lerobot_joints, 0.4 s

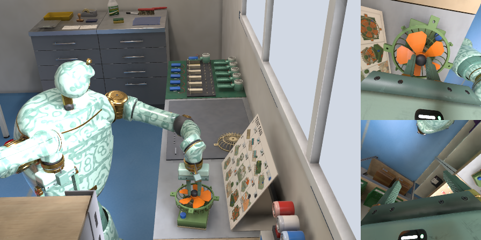R joints 147 61 -103 125 -101 123 -159, 378 -259 278, 0 0 -100, 0 100 0, 110. L joints 87 27 -62 83 125 -138 -134, 582 165 114, 1 0 -100, -84 -55 -1, 26. Torso joints 229. Base. Camera 1301 -754 1113, -56 66 -50, 78 63 -3
{"right_j1.pos": 147.0, "right_j2.pos": 61.0, "right_j3.pos": -103.4, "right_j4.pos": 124.5, "right_j5.pos": -101.0, "right_j6.pos": 123.3, "right_j7.pos": -159.1, "right_grip.pos": 100, "left_j1.pos": 87.2, "left_j2.pos": 26.8, "left_j3.pos": -62.3, "left_j4.pos": 83.3, "left_j5.pos": 125.0, "left_j6.pos": -137.9, "left_j7.pos": -134.2, "left_grip.pos": 23, "t1.pos": 229.4, "forward.pos": 0.0, "left.pos": 0.0, "turn_left.pos": 0.0}

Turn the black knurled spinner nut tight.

{"right_j1.pos": 147.1, "right_j2.pos": 61.0, "right_j3.pos": -103.4, "right_j4.pos": 124.6, "right_j5.pos": -100.9, "right_j6.pos": 123.3, "right_j7.pos": -159.1, "right_grip.pos": 100, "left_j1.pos": 87.0, "left_j2.pos": 26.8, "left_j3.pos": -62.2, "left_j4.pos": 83.4, "left_j5.pos": 124.8, "left_j6.pos": -137.8, "left_j7.pos": -134.3, "left_grip.pos": 37, "t1.pos": 229.4, "forward.pos": 0.0, "left.pos": 0.0, "turn_left.pos": 0.0}
